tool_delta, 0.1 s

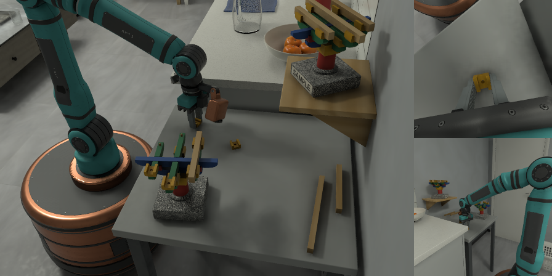R -90 791 1043, 0 100 0, 55 0 83, 27. Base. Camera 805, -4 64 77, 100 7 0

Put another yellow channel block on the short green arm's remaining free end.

R500500498500500500474
